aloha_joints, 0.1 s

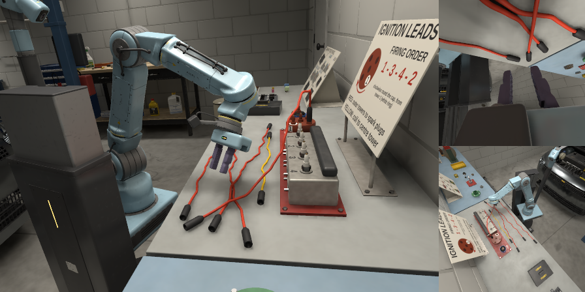R joints 102 17 16 103 -62 92 -77, -32 -419 98, -49 18 -85, -39 -92 3, 29. Torso joints 301. Base. Camera -602 -761 409, 81 46 -37, 46 -88 -9
[1.782, 0.300, 0.273, 1.801, -1.075, 1.604, -1.346, 0.41, 0.301, 0.000, 0.000, 0.000]

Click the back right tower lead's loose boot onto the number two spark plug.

[1.778, 0.333, 0.206, 1.838, -1.214, 1.612, -1.379, 0.41, 0.301, 0.000, 0.000, 0.000]
